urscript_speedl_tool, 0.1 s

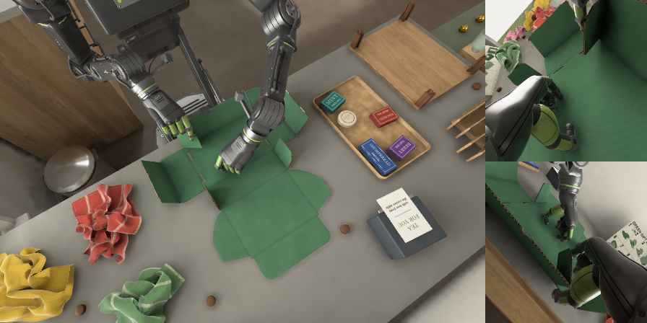R -224 679 394, 9 96 -25, 74 -23 -63, 40, tips 15 11 124, 15 88 125, 7 44 74, -10 40 66, -21 39 59. L -66 741 315, 0 100 -1, 83 0 56, 29, tips 15 -16 107, 16 -78 107, 6 -43 74, -10 -40 66, -21 -39 60. Base. Camera 741, -6 92 39, 100 6 0

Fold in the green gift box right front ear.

speedl(in_tool([0.000, 0.000, 0.000, 0.00, 0.00, 0.00]), a=5) # right
rq_move(156) # right
set_thumb([0.000, 0.000, 0.000]) # right
set_index([-0.003, -0.017, -0.001]) # right
set_middle([0.000, 0.000, 0.000]) # right
set_ring([0.000, 0.000, 0.000]) # right
set_little([0.000, 0.000, 0.000]) # right
speedl(in_tool([0.000, 0.000, 0.000, 0.00, 0.00, 0.00]), a=5) # left
rq_move(171) # left
set_thumb([-0.002, 0.010, 0.000]) # left
set_index([0.000, 0.000, 0.000]) # left
set_middle([0.000, 0.000, 0.000]) # left
set_ring([0.000, 0.000, 0.000]) # left
set_little([0.000, 0.000, 0.000]) # left
set_base([0.000, 0.000, 0.00])
